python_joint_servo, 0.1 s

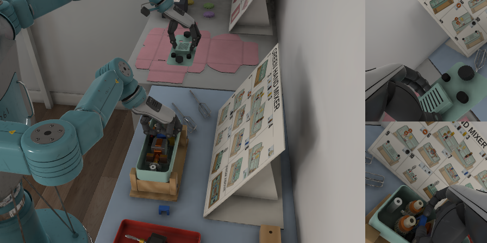R joints 102 20 -94 100 54 -90 95, 556 -56 87, -1 0 -100, 97 -23 -1, 12, tips 19 27 107, 22 64 109, 6 44 63. L joints 105 59 -88 87 80 -60 22, 623 340 146, 1 -3 -100, -99 17 -2, 41, tips 15 -19 124, 24 -75 126, 7 -76 126. Torso joints 247. Base. Camera 603 -784 768, 1 76 -65, 100 -2 -1
right.servo_j([1.774, 0.345, -1.637, 1.752, 0.945, -1.566, 1.663])
right.gripper.move(0.012)
right.move_thumb(0.019, 0.027, 0.107)
right.move_index(0.022, 0.064, 0.109)
right.move_middle(0.006, 0.044, 0.063)
left.servo_j([1.826, 1.029, -1.534, 1.524, 1.395, -1.042, 0.382])
left.gripper.move(0.041)
left.move_thumb(0.015, -0.019, 0.124)
left.move_index(0.024, -0.075, 0.126)
left.move_middle(0.007, -0.076, 0.126)
torso.move(0.247)
base.move(0.000, 0.000, 0.000)

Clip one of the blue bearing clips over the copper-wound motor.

right.servo_j([1.778, 0.362, -1.632, 1.769, 0.939, -1.531, 1.615])
right.gripper.move(0.016)
right.move_thumb(0.018, 0.025, 0.107)
right.move_index(0.023, 0.068, 0.109)
right.move_middle(0.006, 0.044, 0.064)
left.gripper.move(0.027)
left.move_thumb(0.019, -0.058, 0.110)
left.move_index(0.022, -0.054, 0.120)
left.move_middle(0.006, -0.056, 0.119)
